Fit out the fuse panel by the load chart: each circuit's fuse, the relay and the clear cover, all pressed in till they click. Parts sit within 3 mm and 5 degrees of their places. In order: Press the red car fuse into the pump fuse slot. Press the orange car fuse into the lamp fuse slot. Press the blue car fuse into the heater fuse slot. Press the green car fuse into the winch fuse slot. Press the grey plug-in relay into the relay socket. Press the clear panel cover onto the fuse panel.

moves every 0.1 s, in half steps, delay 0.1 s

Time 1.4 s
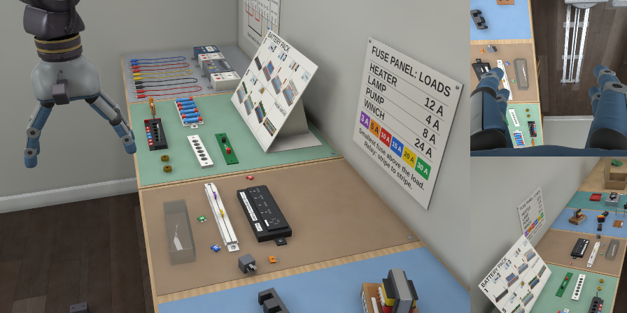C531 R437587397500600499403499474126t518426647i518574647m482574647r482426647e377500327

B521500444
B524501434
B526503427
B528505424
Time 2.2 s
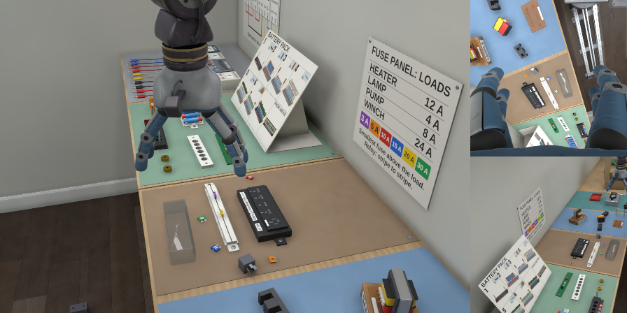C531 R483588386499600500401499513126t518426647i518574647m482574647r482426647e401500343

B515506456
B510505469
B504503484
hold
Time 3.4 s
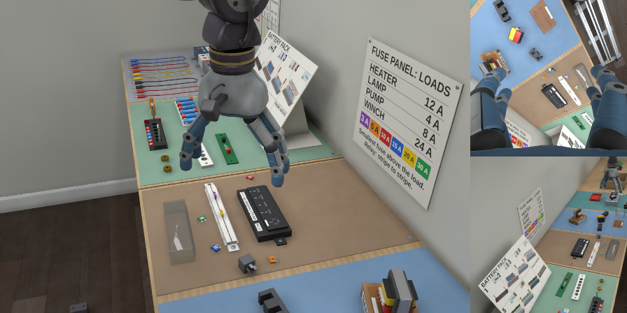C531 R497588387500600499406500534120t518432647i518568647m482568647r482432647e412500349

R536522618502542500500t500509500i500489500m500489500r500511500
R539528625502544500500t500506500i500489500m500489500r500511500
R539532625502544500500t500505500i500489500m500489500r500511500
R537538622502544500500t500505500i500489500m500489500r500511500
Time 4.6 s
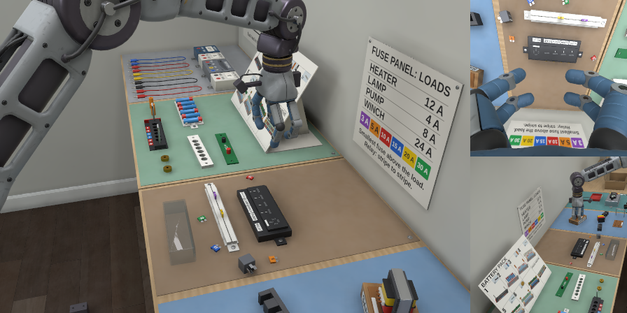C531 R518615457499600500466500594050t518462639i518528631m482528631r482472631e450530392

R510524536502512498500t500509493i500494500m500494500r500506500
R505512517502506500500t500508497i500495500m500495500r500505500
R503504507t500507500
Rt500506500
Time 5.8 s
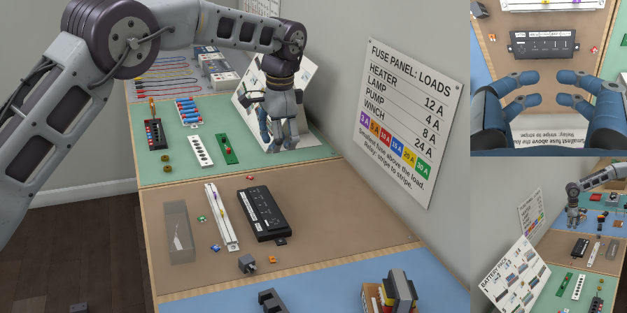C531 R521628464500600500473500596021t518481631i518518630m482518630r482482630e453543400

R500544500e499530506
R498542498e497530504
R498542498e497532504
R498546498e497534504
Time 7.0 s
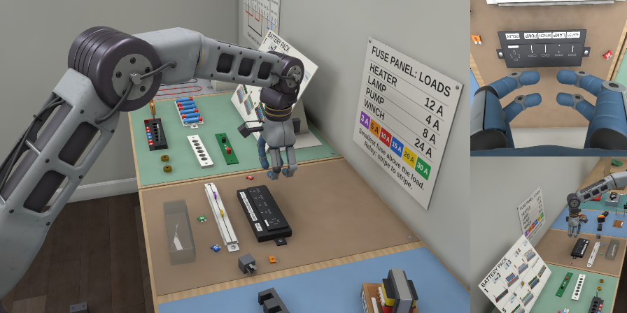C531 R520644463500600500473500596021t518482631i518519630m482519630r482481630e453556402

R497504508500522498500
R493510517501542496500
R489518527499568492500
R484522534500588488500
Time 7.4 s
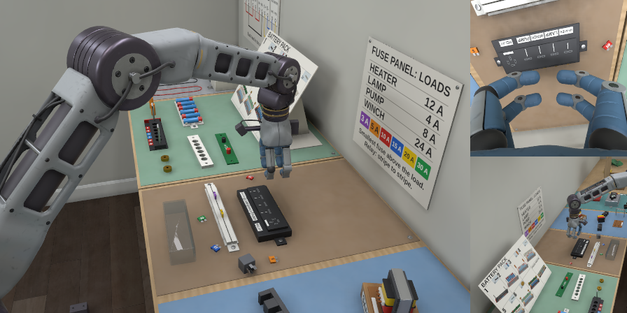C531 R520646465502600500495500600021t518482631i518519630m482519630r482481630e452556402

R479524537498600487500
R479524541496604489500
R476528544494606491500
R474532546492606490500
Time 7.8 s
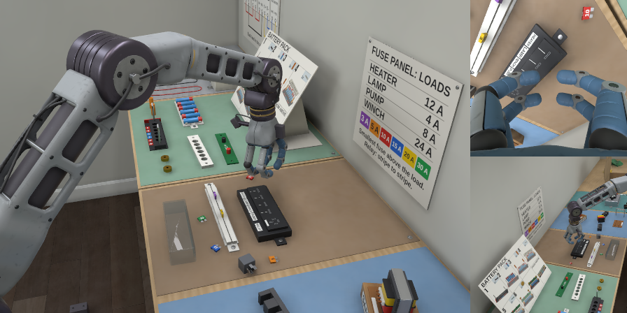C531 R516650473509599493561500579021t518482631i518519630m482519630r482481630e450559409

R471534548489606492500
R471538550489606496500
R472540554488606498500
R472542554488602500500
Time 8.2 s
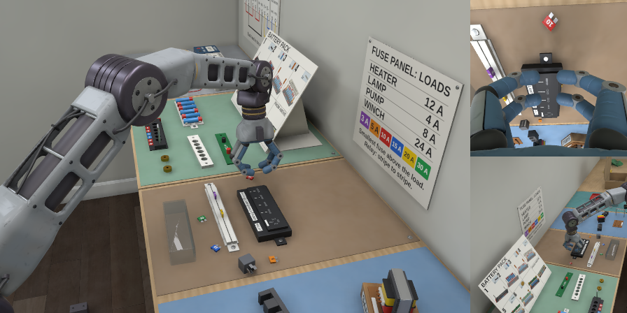C531 R510657483503598479599500516021t518482631i518519630m482519630r482481630e451572421

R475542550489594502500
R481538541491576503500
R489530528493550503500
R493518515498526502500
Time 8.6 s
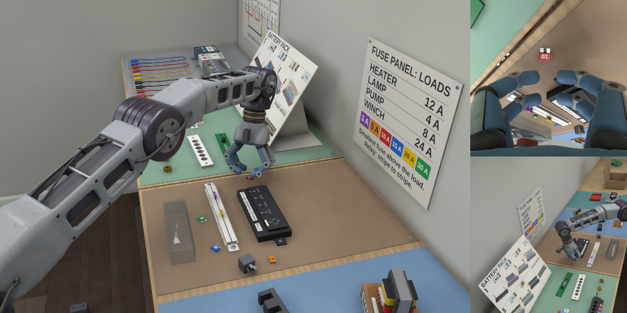C531 R504665492488596474590499456021t518482631i518519630m482519630r482481630e456597431

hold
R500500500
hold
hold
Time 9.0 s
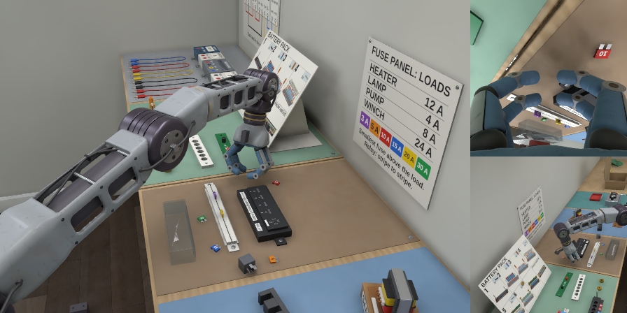C531 R504667493486596475587500450021t518482631i518519630m482519630r482481630e457603433

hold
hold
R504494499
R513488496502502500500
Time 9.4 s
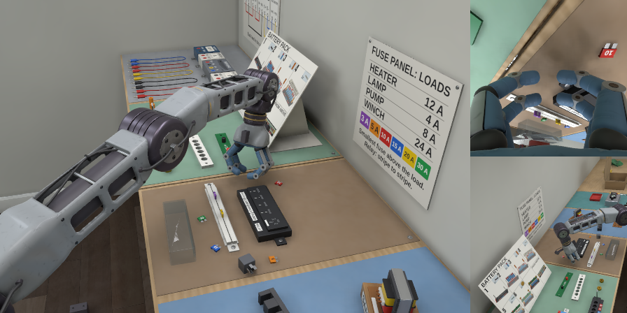C531 R504667493486596475587500450021t518482631i518519630m482519630r482481630e457603433

R537486488504502499500
R558490482507504495500
R567502477507504495500
R565508479507504495500e533562484
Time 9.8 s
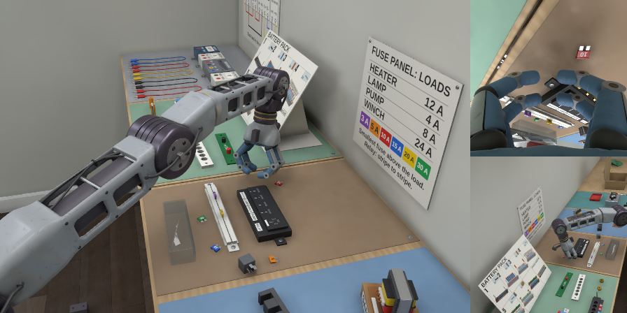C531 R513665491487597478586500448021t518482631i518519630m482519630r482481630e460606431

R552516481505504497500e527558486
R533514488505502497500e518514491
R516510493e507482493
R505504497
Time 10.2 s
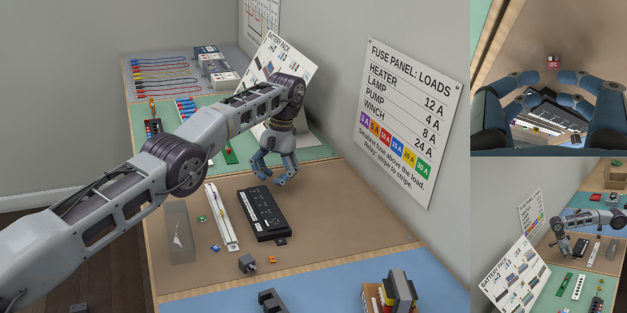C531 R522667487489598482585500447021t518482631i518519630m482519630r482481630e466615429

hold
hold
hold
hold
hold
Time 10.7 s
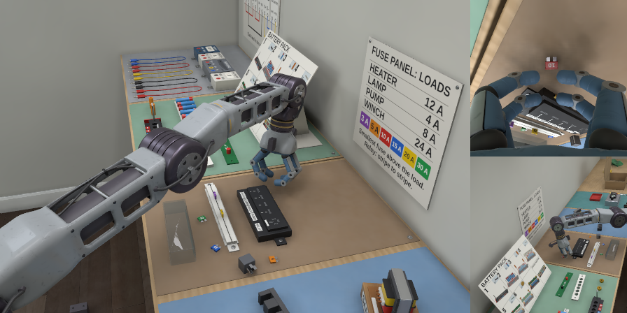C531 R522668487489598482585500447021t518482631i518519630m482519630r482481630e466612428

hold
R502498498500504500500
R503498494500506500500
R503500494500506500500
R503498494500504500500
hold
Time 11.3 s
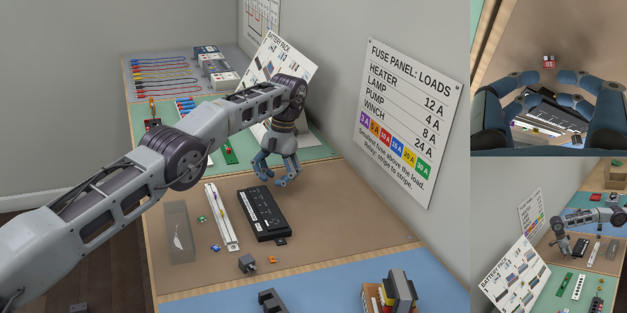C531 R522667486489598483583500444021t518482631i518519630m482519630r482481630e466610427

hold
hold
R498510500500502500500
R498518500
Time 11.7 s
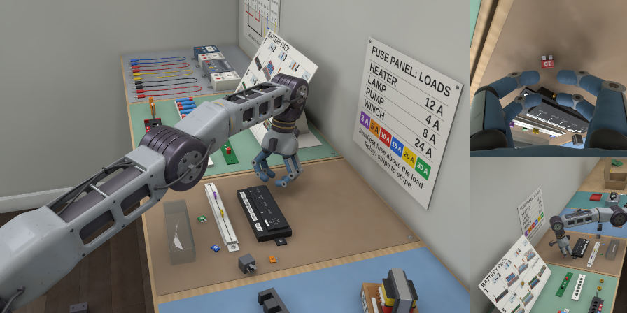C531 R523668486488598483582500443021t518482631i518519630m482519630r482481630e466611427

R500522500500502500500
R500522500500502500500t500502500i500499500m500499500r500501500
R500516500t500505500i500495500m500495500r500505500
R500506500
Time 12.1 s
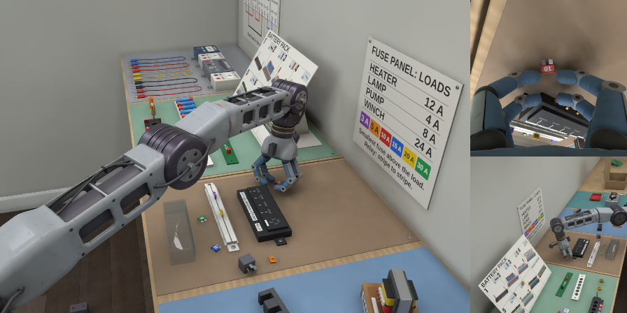C531 R523672486488598483581500442020t518482631i518519630m482519630r482481630e466609427

Rt500504500i500495500m500495500r500499500
Rt500498500i500501500m500495500r500499500
Ri500501500m500495500
Rm500495500
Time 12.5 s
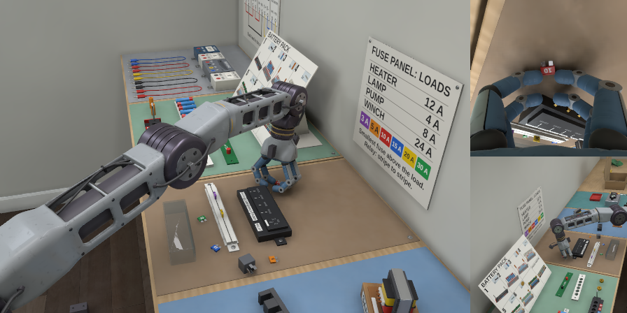C531 R522673486488598483581500442014t518485631i518516631m482513630r482483631e466609427

Rm500495500
Rm500495500
R500500500t500501500m500498500
R500498500t500503499i500497498m500498498r500504498
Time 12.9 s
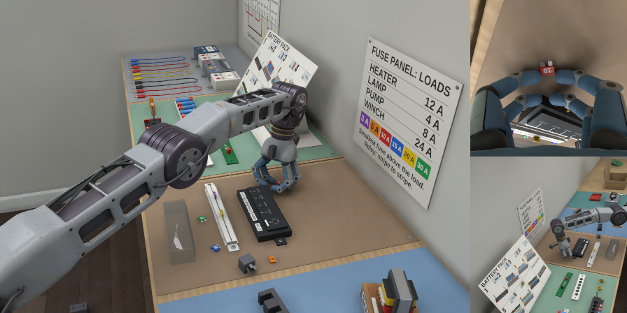C531 R523673486488598483581500442017t518483630i518516630m482507630r482482631e466609427

R500492500t500504498i500494497m500497497r500506497
R500484500
R500480498t500503499r500506498
R500482498i500498500m500498500
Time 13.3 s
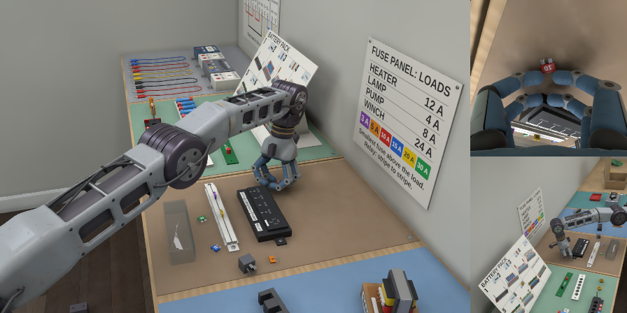C531 R522671486488598483581500442009t518487629i518512628m482504628r482484630e466609427

R500488498r500506498
Rt500502500i500498500m500498500
R500498500t500500502i500502503m500502503r500499502
Rt500503502i500499503m500501503r500502502
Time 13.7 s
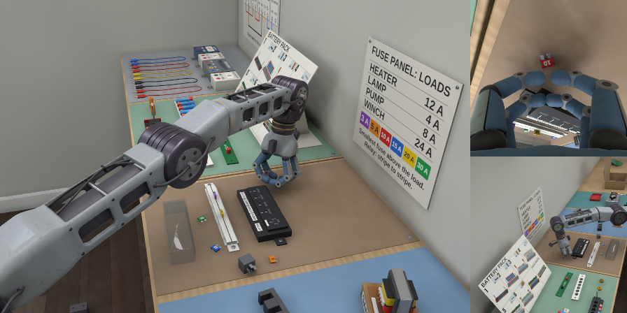C531 R523669486488598483581500442005t518489629i518510628m482503628r482489629e466609427

Rt500504502i500498502m500501502r500503502
Rt500505500i500496500r500504500
Rt500499500i500500499m500506500r500501500
Rt500494500i500505500m500509500r500497500
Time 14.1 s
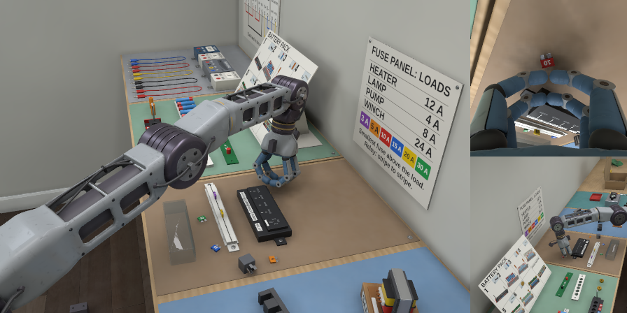C531 R523669486488598483581500442000t518493631i518509631m482504631r482490631e466609427

R500498500t500490500i500509500m500512500r500493500
R500496500t500491500i500509501m500510500r500491500
R500494500
R500494500i500503500
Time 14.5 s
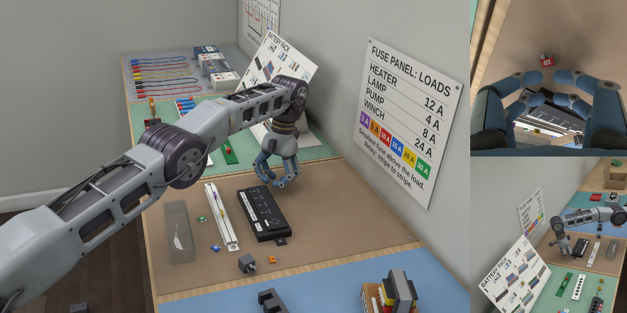C531 R523668486488598483581500442015t518484631i518515630m482515631r482485631e466609427

R500494500r500499500
R500496500
hold
R500498500
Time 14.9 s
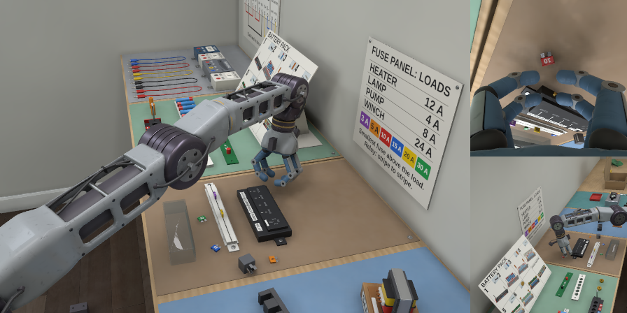C531 R523667486488598483581500442020t518481631i518518631m482518631r482481631e466609427

hold
hold
hold
R502500500500492500500
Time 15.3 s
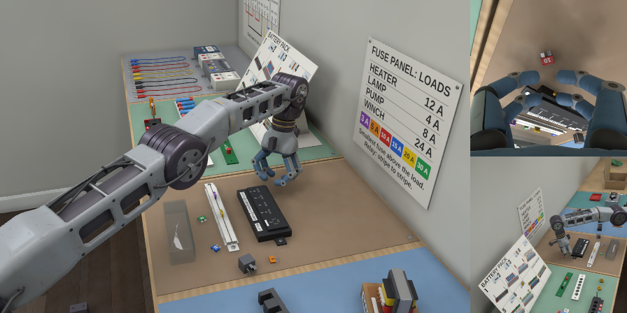C531 R523667486488598483581500442020t518481631i518518630m482518631r482482631e466610427

R504500503500484500500
R504504503500482500500e505546509
R504506501500486500500e503544507
R502504500500492500500
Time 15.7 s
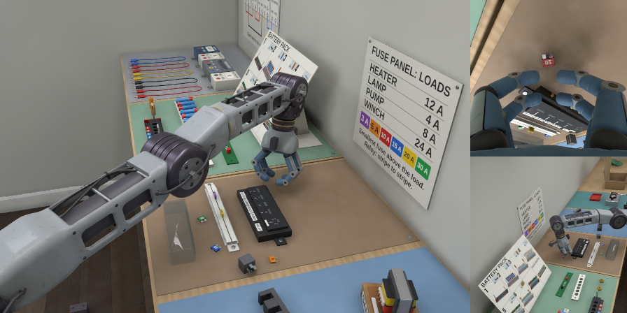C531 R523667486490598482587500450020t518481631i518518630m482518631r482482631e466615428

hold
hold
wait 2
R502510500
R502520500500498500500e502498502
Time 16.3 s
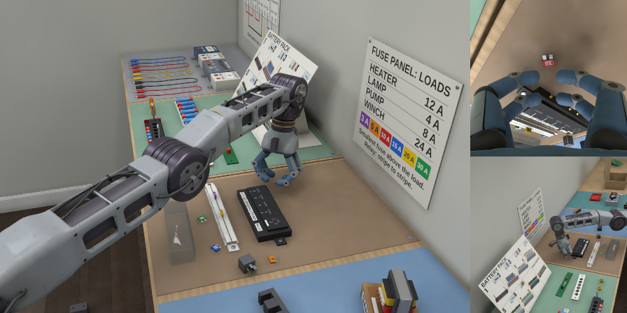C531 R523668486490598482588500452020t518481631i518518630m482518631r482482631e467617428

R502526500e502492500
R502522500t500502500i500498500m500498500r500502500e500488500
R502516500t500506500i500495500m500495500r500505500
R502510500m500495500r500505500
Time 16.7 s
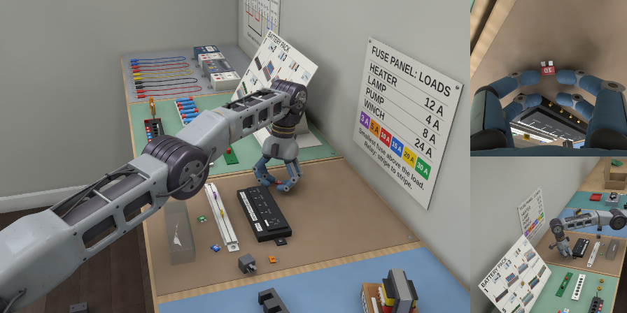C531 R524672486490598482588500453019t518482631i518517630m482517631r482482631e467616428

Ri500495500m500495500r500505500
Rt500498500i500501500m500495500r500505500
Rm500495500r500505500
Rm500495500r500505500
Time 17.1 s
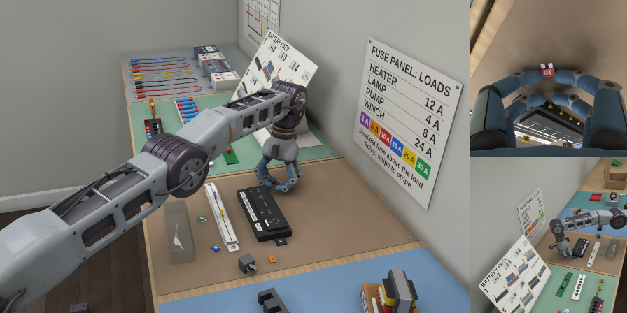C531 R524673487490598482588500453015t518485631i518516631m482511631r482488631e466615428

Rm500495500r500505500
Rm500495500r500505500
R498500500t500502499i500497499m500498498r500502498
R498498500t500504499i500495498m500496497r500504497
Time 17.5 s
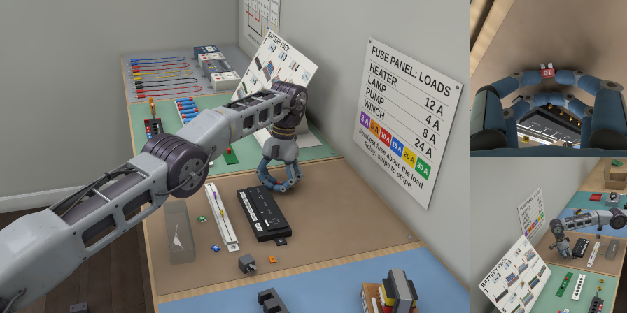C531 R524673487490598482588500453016t518484630i518516630m482507631r482493631e467615428

R498492500e503530505
R500486500i500495499e503544507
R498484500i500496499e503514505
R498482498m500498499r500502499e500476500
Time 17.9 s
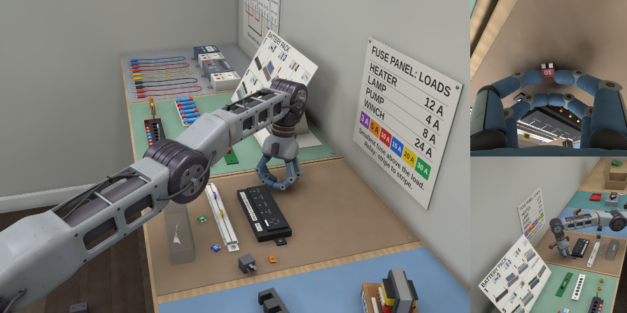C531 R524671487490598482588500453013t518485630i518515630m482506630r482494630e467619428

R498484498i500497499e498472500
hold
hold
hold
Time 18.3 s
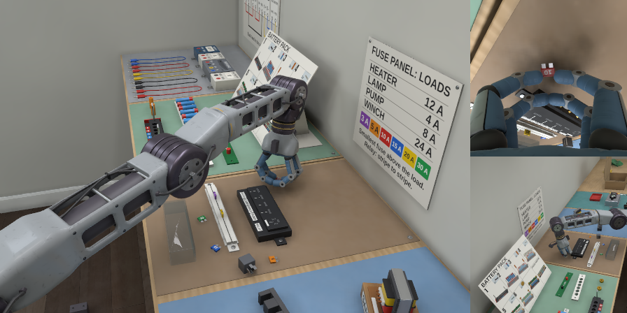C531 R524669486490598482588500453013t518486630i518515631m482506630r482493630e466615428

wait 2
R500504500
R502510500e502516502
R502512500
R502516500
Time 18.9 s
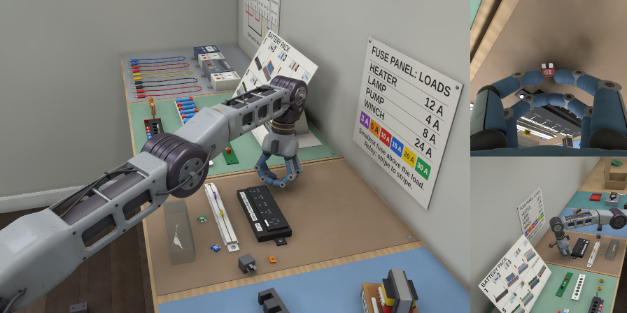C531 R524669486490598482588500453013t518486630i518515631m482506630r482493630e467616428

R500512500
R500512500t500502499
R500506500t500501500i500499500m500499500r500501500
Rt500499500i500501500m500501500r500499500
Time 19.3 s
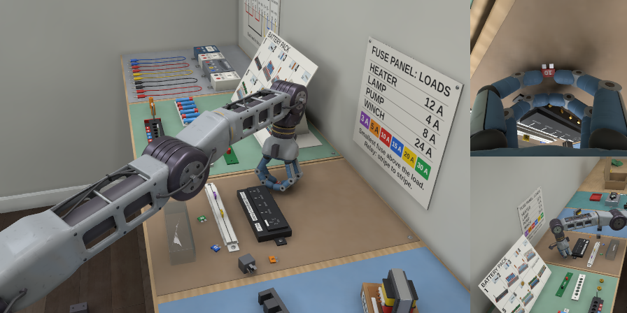C531 R524672486490598482588500453013t518486630i518515631m482506630r482493630e467616428

hold
Rt500498500i500502500m500501500r500499500
Rm500501500r500499500
Rt500497500i500504500m500503500r500497500
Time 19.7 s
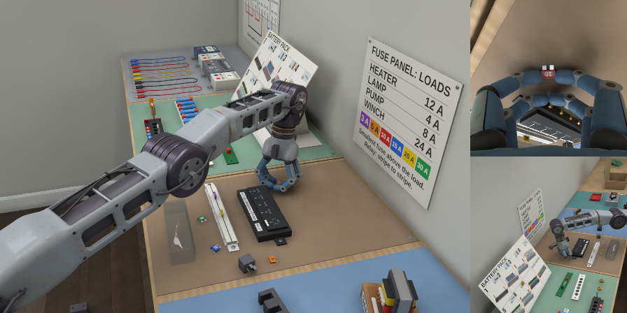C531 R524673487490598482588500453015t518485630i518516631m482507630r482492630e466615428

Rt500495500i500506500m500509500r500491500
Rt500497500i500505500m500510500r500490500
hold
hold
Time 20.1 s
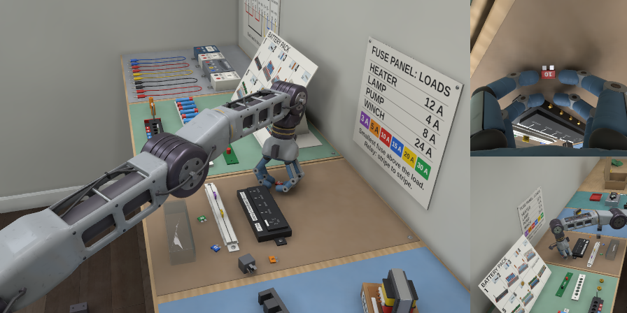C531 R524673486490598482588500453025t518480630i518521630m482515630r482484630e466615428

Rt500501500
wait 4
R498492500i500501500m500501500r500499500
R498486500500502500500
R500484500e504530503
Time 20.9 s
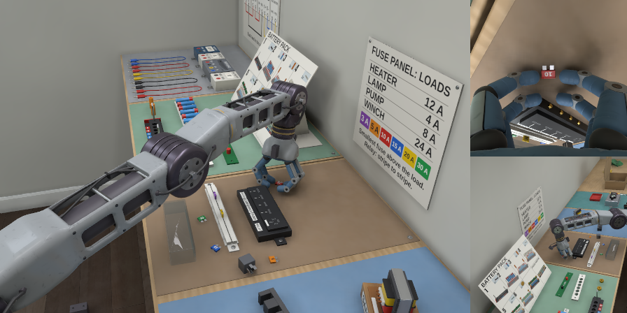C531 R524672486490598482588500453025t518481630i518522631m482518630r482482630e466614428

R500494500i500499500e507558505
Ri500498500e504544503
Ri500497500
hold
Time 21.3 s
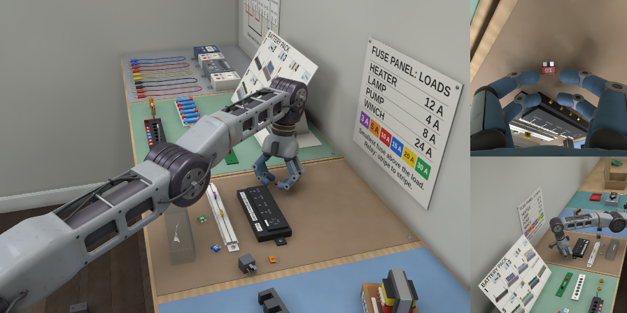C531 R524670487490598482588500452025t518481630i518522631m482519631r482481630e467621428

R500500500i500498500
hold
hold
R500506502500508500500e500482498
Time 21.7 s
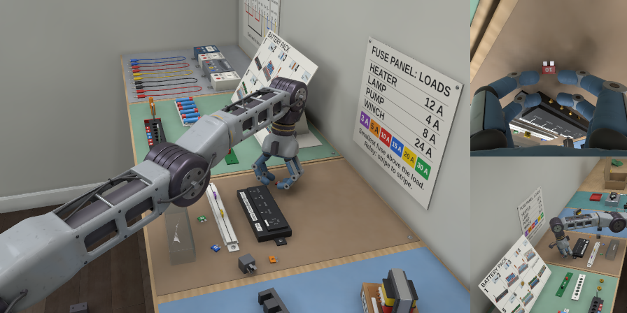C531 R524670486490598482588500452022t518481630i518519630m482519631r482481630e467621428

R498512502500514500500e498460498
R498514500500516500500e499460496
R498514500500514500500t500501500i500498500m500498500r500502500e499478496
R500512502500510500500t500504500i500495500m500495500r500505500
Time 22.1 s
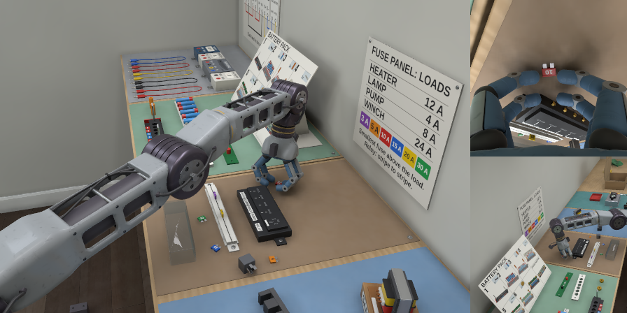C531 R523672487489598482584500446022t518481630i518519630m482519631r482481630e467615428

R500508502
Rt500504501i500496501m500495500r500505500
Rt500498501i500501501m500495500r500505500
Rm500495500r500505500
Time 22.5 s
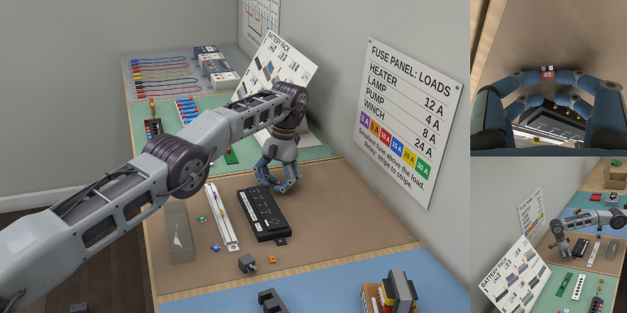C531 R523673487488598483581500442015t518485630i518515630m482514631r482485630e467615428

Rm500495500r500505500
Rm500495500r500505500
Rm500495500r500505500
Rm500495500r500505500
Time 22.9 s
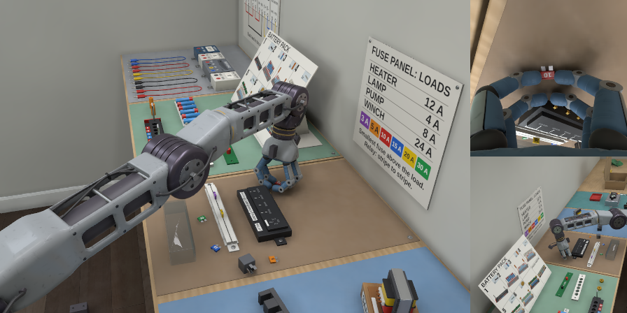C531 R523673487488598483581500442015t518484629i518515629m482509631r482491631e467615428

Rt500501500i500498500m500498498r500502498
Rt500503500i500496499m500496497r500504497
hold
R500506498500496502500t500504500i500495499m500496498r500504498
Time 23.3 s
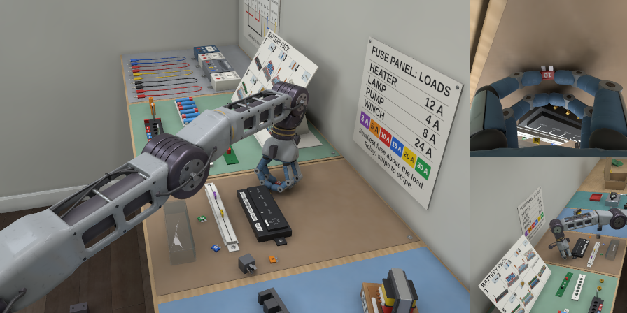C531 R523673487488598483581500442014t518485629i518515629m482506630r482494630e467615428

R505508497500482500500
R511510496500466500500e499524506
R515512495498446500500e503540509
R521516496498428500500e497510508
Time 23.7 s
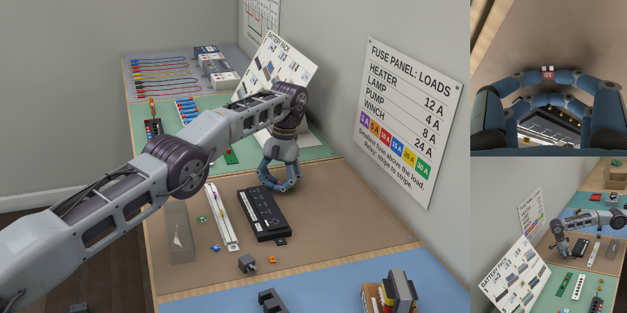C531 R525673487491598482590500456014t518485629i518515629m482506630r482494630e467616428

R521516496498420500500
R519514495496418499500
R517514497496418499500
R514514499496416499500
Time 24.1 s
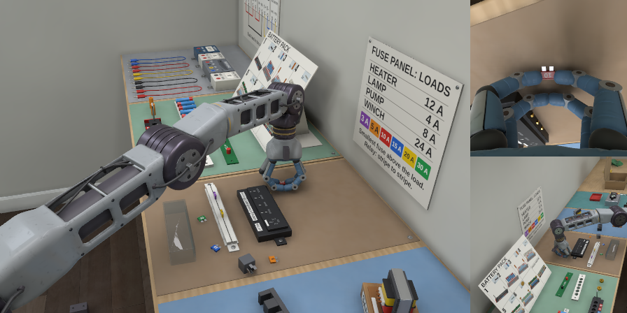C531 R529673486503598480599499510014t518485629i518515629m482506630r482494630e465610428

R514514500498416500500
R514514502496416499500
R513514506496418499500
R511514508496420497500
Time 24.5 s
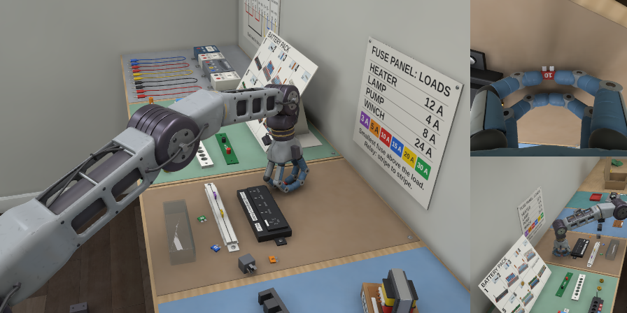C531 R533673487513598485577500563014t518485629i518515629m482506630r482494630e463599426

R509514506498434498500
R506514503498450500500t500502500i500496499
R504514501498472500500t500501500i500498500m500499500r500501500
Rt500499500i500499500m500501500r500499500
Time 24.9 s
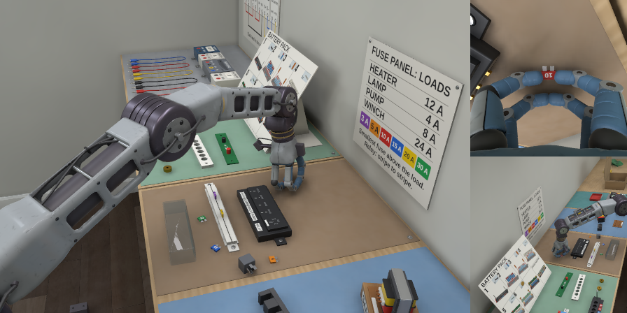C531 R535673488518598492545499589014t518486629i518516629m482506630r482494630e462592424

Ri500500501
Rt500498501i500501501m500501500r500499500
Rt500497501m500501500r500499500
Rt500495501i500504501m500503500r500497500
Rt500493502i500506502m500504500r500496500
Rt500492502i500507502
